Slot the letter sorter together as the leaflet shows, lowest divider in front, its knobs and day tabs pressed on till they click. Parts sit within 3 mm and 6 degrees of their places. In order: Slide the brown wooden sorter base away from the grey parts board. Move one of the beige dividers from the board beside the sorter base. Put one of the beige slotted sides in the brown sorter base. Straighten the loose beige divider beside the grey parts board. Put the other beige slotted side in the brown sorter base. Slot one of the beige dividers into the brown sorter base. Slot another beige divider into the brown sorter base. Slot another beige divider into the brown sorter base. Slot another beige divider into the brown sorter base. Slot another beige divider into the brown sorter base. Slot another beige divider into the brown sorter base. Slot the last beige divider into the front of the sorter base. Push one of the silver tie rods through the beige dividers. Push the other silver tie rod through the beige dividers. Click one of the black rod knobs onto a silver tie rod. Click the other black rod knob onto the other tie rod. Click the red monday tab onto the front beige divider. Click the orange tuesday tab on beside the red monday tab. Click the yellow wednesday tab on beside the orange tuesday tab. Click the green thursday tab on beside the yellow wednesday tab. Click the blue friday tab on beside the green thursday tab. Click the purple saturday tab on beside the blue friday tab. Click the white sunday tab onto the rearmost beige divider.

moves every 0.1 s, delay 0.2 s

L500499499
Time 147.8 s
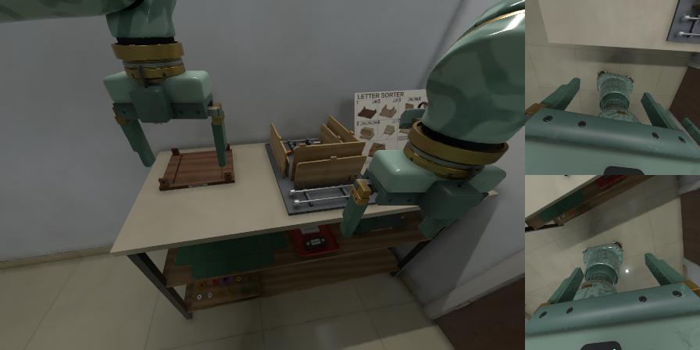C538 R547559291500600500600500500110e615522279 L468541313501600500600499500110e404498281 E500539

hold
R500499499 B502500501
L500500500 B505499503
B507498505
B509498506
B511498507
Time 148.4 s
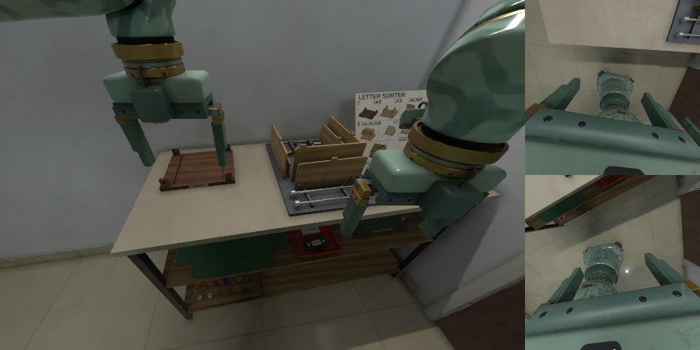C538 R547558291500600500600500500110e615522278 L468541313501600500600499500110e404498281 E500539

B514497509
B516496510
B517496511
B519496512
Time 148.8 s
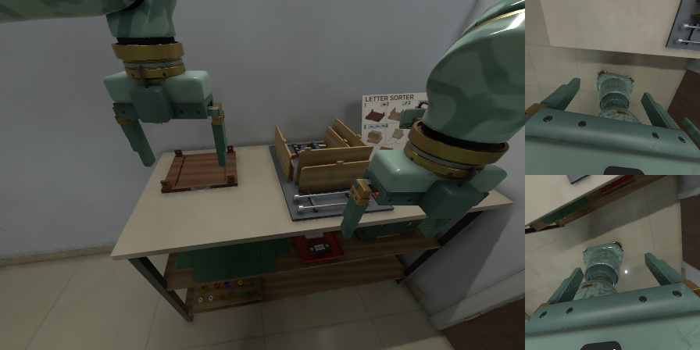C538 R547558291500600500600500500110e616522278 L468541313501600500600499500110e405498281 E500539

B521496513
B522496514
B523496515
B524495515
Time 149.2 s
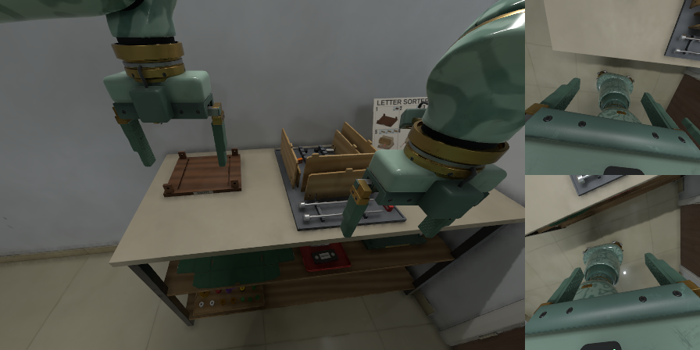C538 R547558291500600500600500500110e616522277 L468541313501600500600499500110e405498281 E500539

B525495516
B525495517
R500500500 B526495517
B526494516
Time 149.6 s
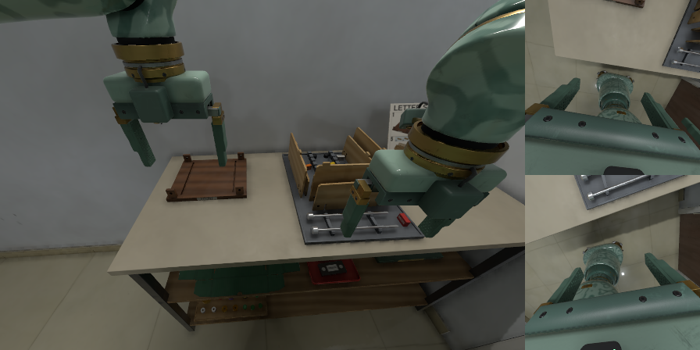C538 R547558291500600500600500500110e615522277 L468541313501600500600499500110e404498281 E500539

B526494516
B525495516
B525495516
B525495516
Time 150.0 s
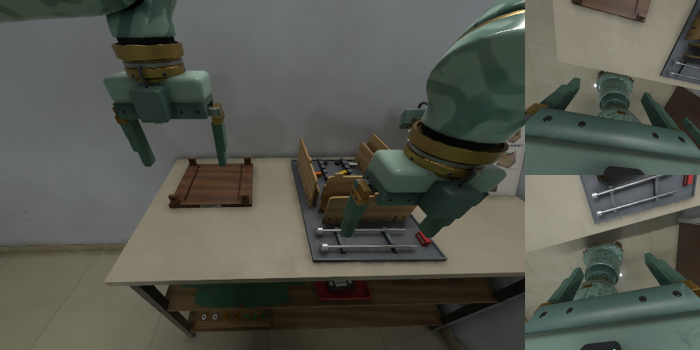C538 R547559291500600500600500500110e615522277 L468541313501600500600499500110e404498280 E500539

B524495516
B523496515
B521496513
B520496512
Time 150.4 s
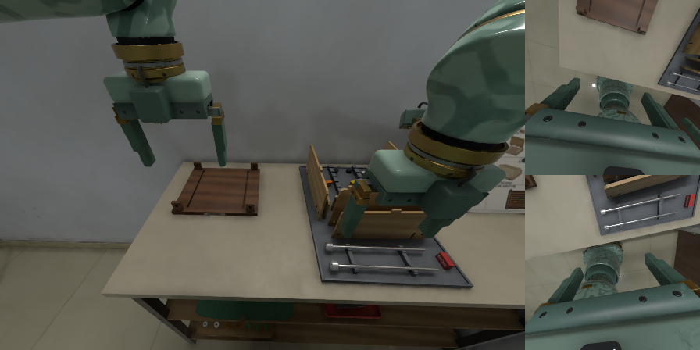C538 R547559291500600500600500500110e615522277 L468541313501600500600499500110e404498280 E500539

B518496512
B516496511
B514497509
B513498508
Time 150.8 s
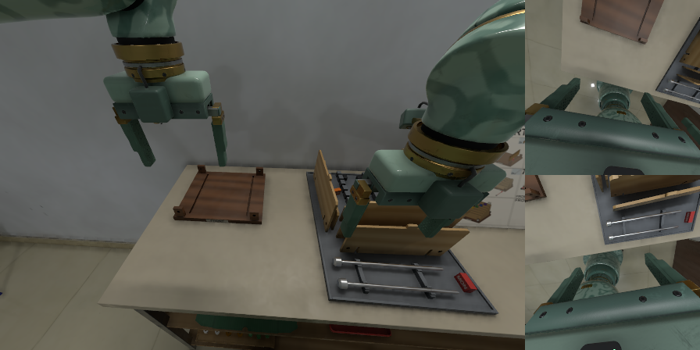C538 R547559291500600500600500500110e615522277 L468541313501600500600499500110e404498281 E500539

B511498507
B508498505
B505498503
B503499502
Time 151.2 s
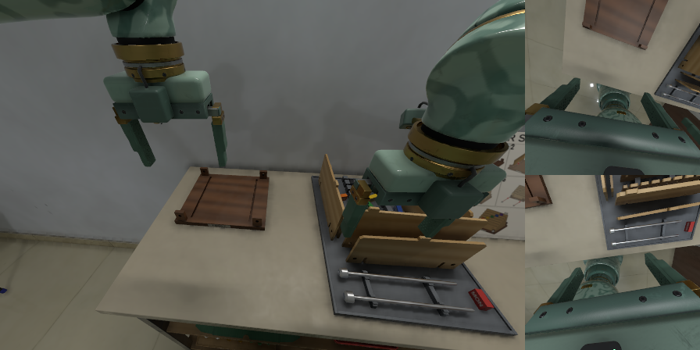C538 R547558291500600500600500500110e616522278 L468541313501600500600499500110e404498281 E500539

hold
hold
hold
hold
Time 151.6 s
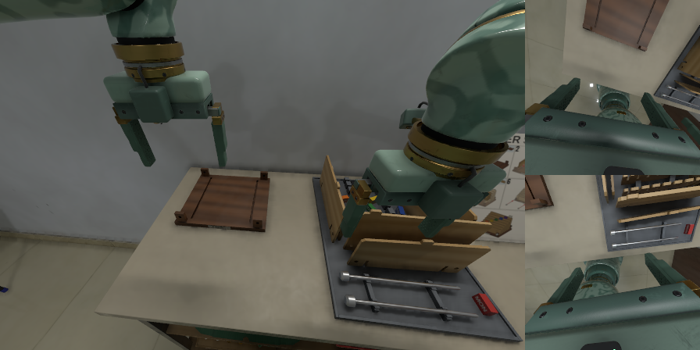C538 R547558291500600500600500500110e615522279 L468541313501600500600499500110e404498281 E500539

R506499502501500500460 L502504501501504500460
R515498505502501500460 L503510504503509500460
R529497511504502500460 L507520508505517499460
R541496515505503500464 L511528512507525498466
R551495520507504500500 L514536516509532497500
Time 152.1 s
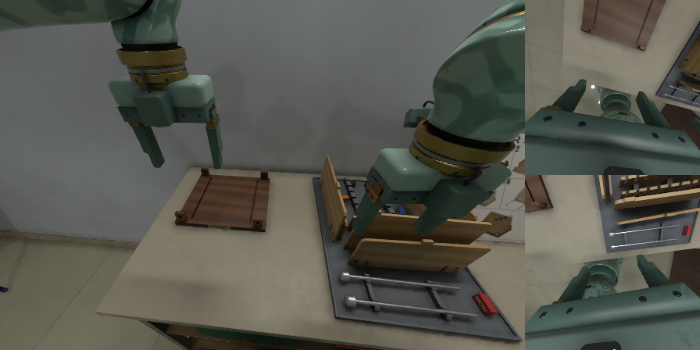C538 R550558292500600501600500499070e618522276 L469543314501600502600500494074e404499282 E500539

R557494522508505499500 L516541517510536496500
R555494521507505499500 L517543517510538494500
R549494518506504499500 L517543517510539493500
R536496514505502499500 L517543517509538491500
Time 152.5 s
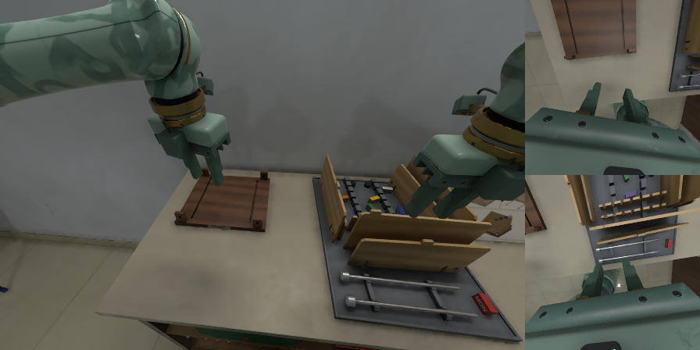C538 R569557300500599510600501494034e629524261 L474557320507599512588499453040e403515290 E500539

R523497509504502498500 L518543516507538490500e498566503
R511498504 L518543515506538489500
R503499501 L518543514505538489500
L516539512503535490500
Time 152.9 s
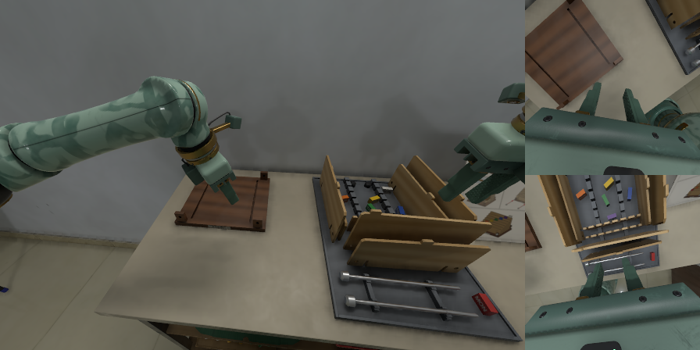C538 R585555306501599517599501490034e634527251 L481575327526596514551499414040e402540294 E500539

L513533510502529491500
L510524507501521493500
L506515504501513496500
L503506501500506498500
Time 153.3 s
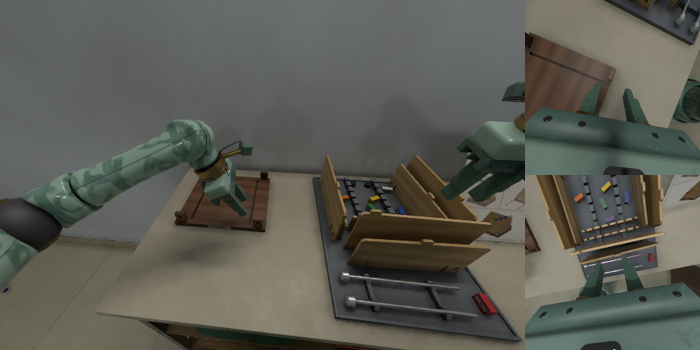C538 R586555306502598517599500489034e634527251 L488592332543590501503499400040e406560293 E500539

L501501500500502499500
hold
hold
hold
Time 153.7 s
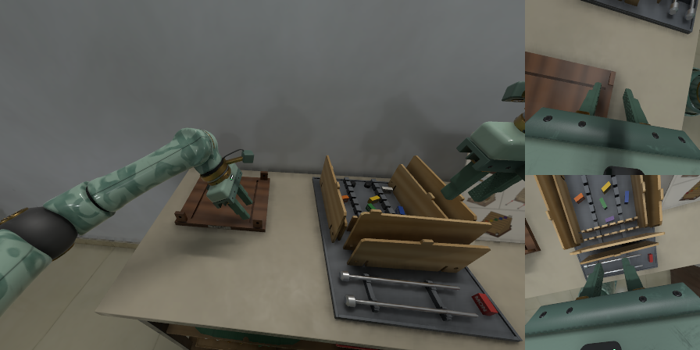C538 R586555306502598517599500489034e634527251 L490596334547588495491500400040e408564293 E500539

hold
hold
L500499499
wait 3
L502506499
L505513499
L508520498
L509522498
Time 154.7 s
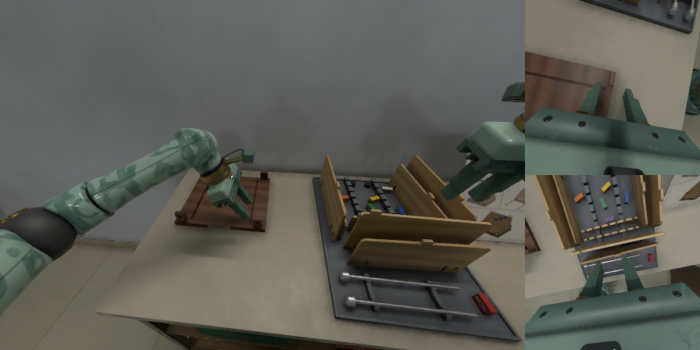C538 R586555306502598517599500489034e634527251 L490597334547588496491500400040e408564293 E500539

L510522498
L510519499
L509517499
L507513499
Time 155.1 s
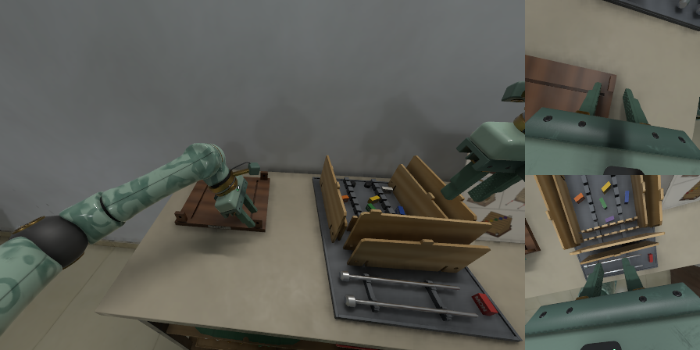C538 R586555306502598517599500489034e634527251 L493605333547588495491500400040e411569292 E500539

L505507499
hold
L500499499
L499499499500500500460
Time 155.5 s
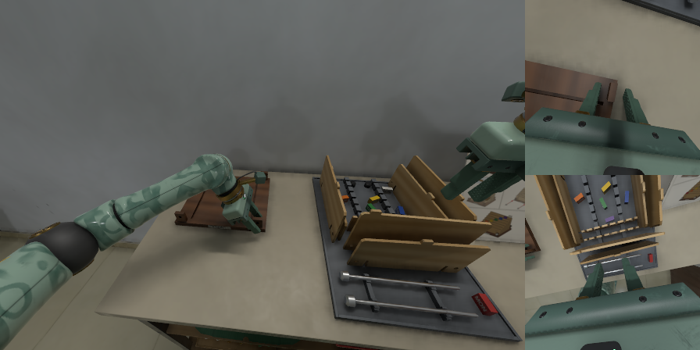C538 R586555306502598517599500489034e634527251 L497611333547588495491500400040e414572291 E500539

hold
hold
hold
hold
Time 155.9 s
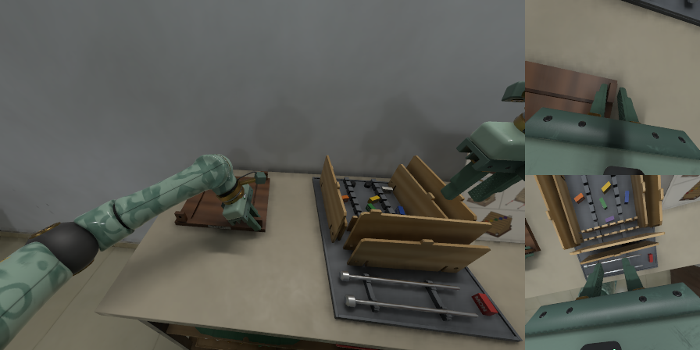C538 R586555306502598517599500489034e634527251 L496611333547588495491500400009e414572291 E500539

hold
L498500494500502500500
L496499486500506500500
L491499472500512500500
L487499461500517500500
L483499454500521500500
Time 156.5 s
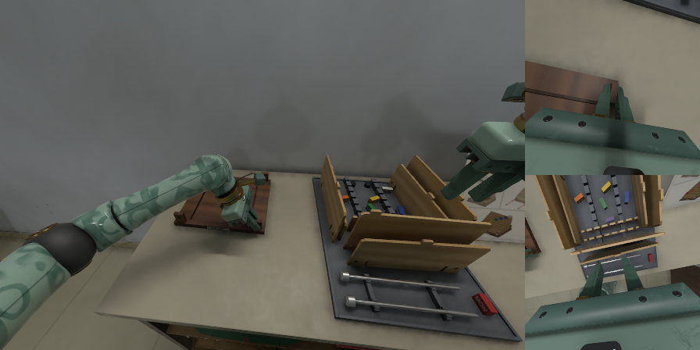C538 R586555306502598517599500489034e634527251 L496611330546588494487500401010e413573291 E500539

L481499453500523500500
L479499454500524500500
L478499456500524500500
L478499460500524500500
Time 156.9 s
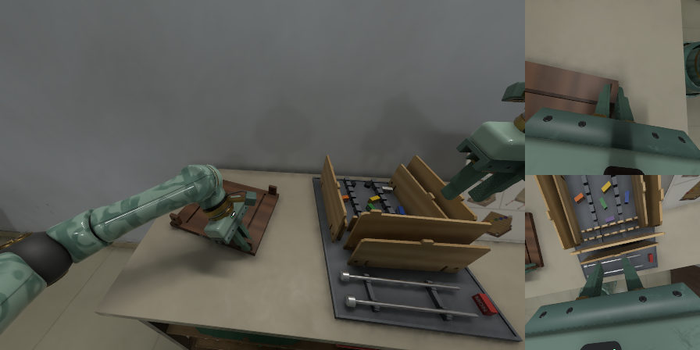C538 R586555306502598517599500489034e634527251 L489611313543588482462500408010e404573286 E500539

L477499462500524500500e486501490
L477499465500524500500
L478499467500525500500
L479499472500525500500
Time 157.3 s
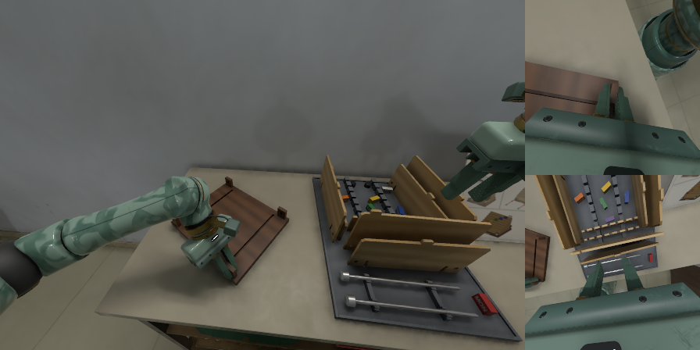C538 R586555306502598517599500489034e634527251 L480611297535588469435500424010e397573281 E500539

L481499474500525500500
L484499479499525500500
L487499483499525501500
L491500488500526501500
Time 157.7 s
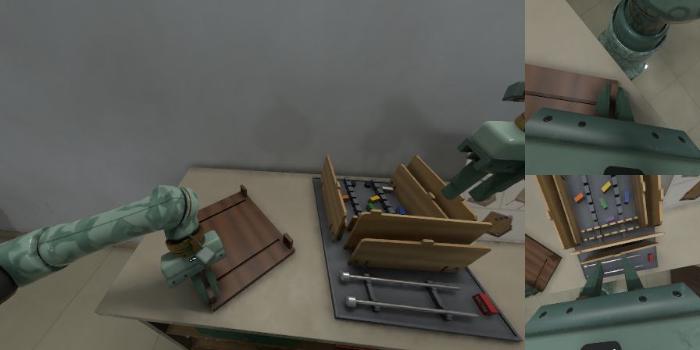C538 R586555306502598517599500489034e634527251 L471611285524589461414501449011e392572278 E500539

L495500492500526500500
L501500498499526500500
L506500503499526501500
L510500507499522501500
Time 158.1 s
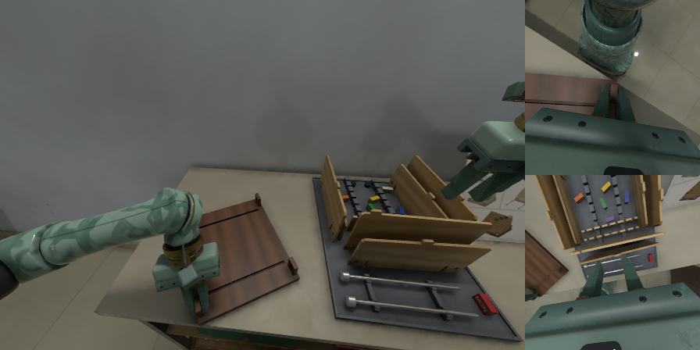C538 R586555306502598517599500489034e634527251 L467611280511589455402501478014e394570281 E500539

L510499508500516501500
L507499505500509500500
hold
hold
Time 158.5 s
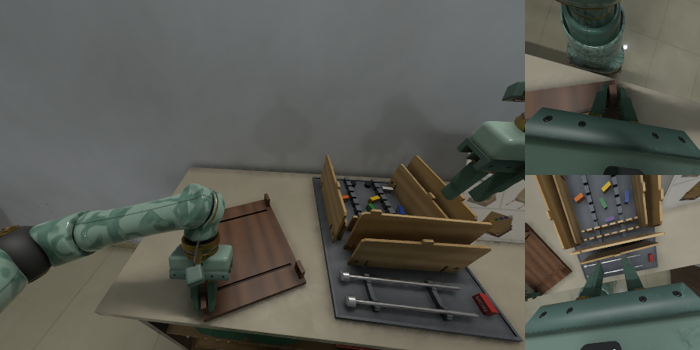C538 R586555306502598517599500489034e634527251 L470611282498588453400500505019e402569287 E500539

hold
hold
hold
hold
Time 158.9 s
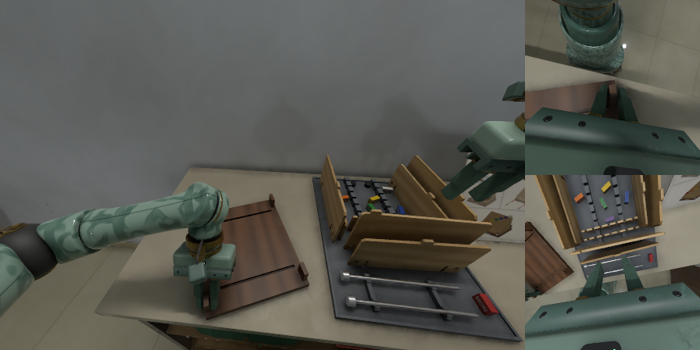C538 R586555306502598517599500489034e634527251 L471611282497588453400501507019e403569288 E500539

L499499498500506501500
L499499496501509501500
L500499494500514501500
L501499494500519501500
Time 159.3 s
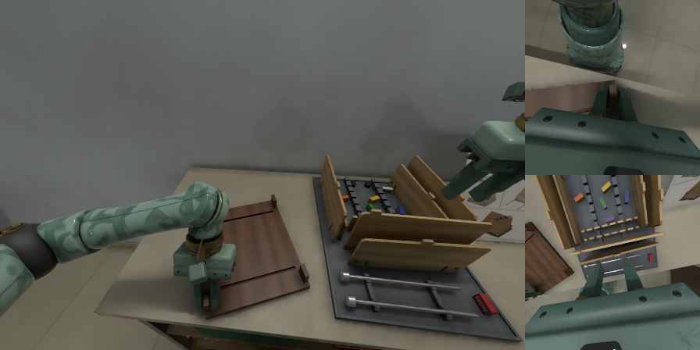C538 R586555306502598517599500489034e634527251 L471611282497588453400501508018e404569288 E500539

L503499497500521500500
L505499500500521500500
L506499503500517500500e518491511
L506499504500513500500
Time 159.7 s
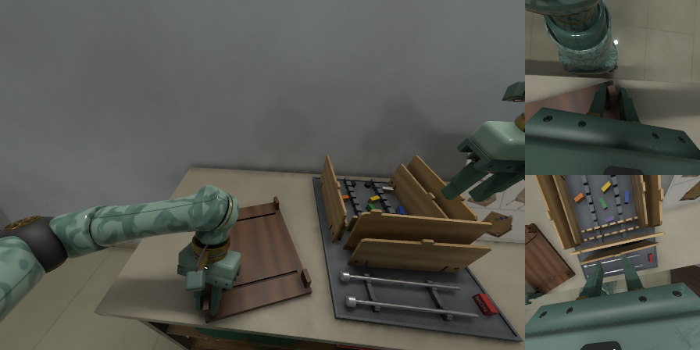C538 R586555306502598517599500489034e634527251 L471611281487588455404500528022e408567291 E500539

L504499503500508500500
hold
hold
L500499499
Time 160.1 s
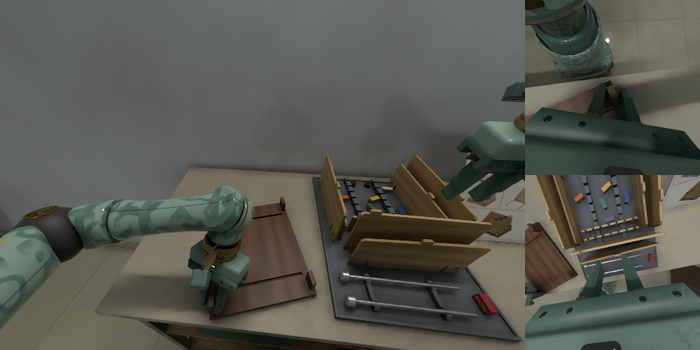C538 R586555306502598517599500489034e634527251 L473611282480588457410500544024e413565294 E500539

hold
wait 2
L497499498500505500500
L494499496500509500500e500492503
L491499495500515500500e502488505
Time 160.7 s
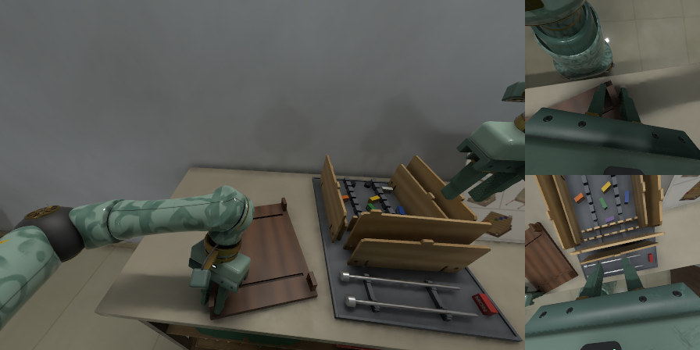C538 R586555306502598517599500489034e634527251 L473611282480588458410500544024e413565294 E500539

L491499496500519500500e504487506
L496499501500517500500e507489506
L500499504500513500500e509491506
L502499504501508500500
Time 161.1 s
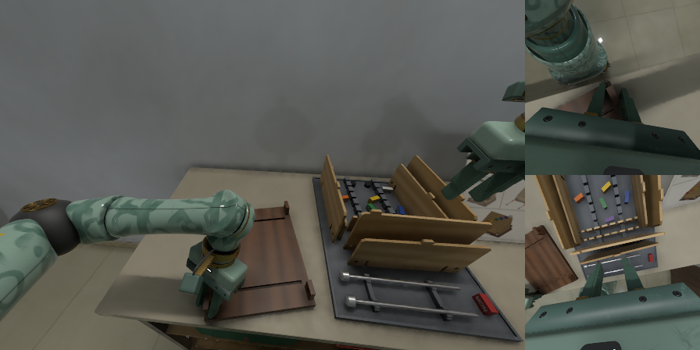C538 R586555306502598517599500489034e634527251 L470611281473588461418500558026e413561295 E500539

hold
hold
L500499500
hold
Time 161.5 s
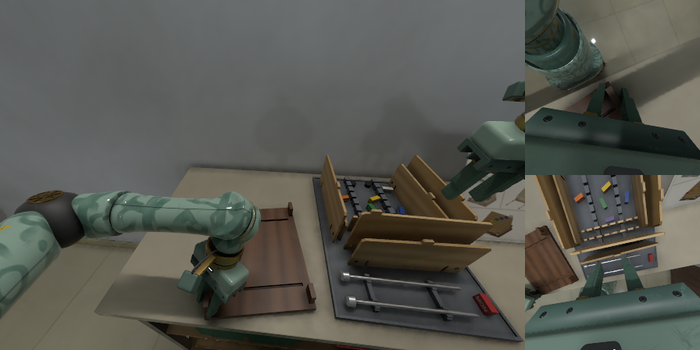C538 R586555306502598517599500489034e634527251 L470611282469588465425500567027e416559297 E500539

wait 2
L500498500500501500520
hold
L500499500
hold
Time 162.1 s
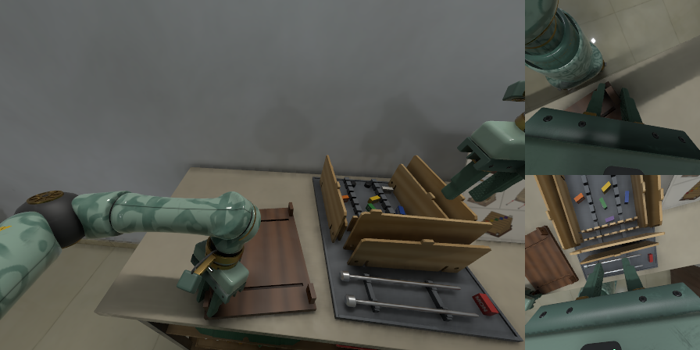C538 R586555306502598517599500489034e634527251 L470611282469588465426500567041e416559297 E500539

R500500500500502500500 L500497500
R499501501499506500500 L500491499
R498504502498515501500 L499480500501499500500
R496507503497525501500 L497467501501498499500e494466504
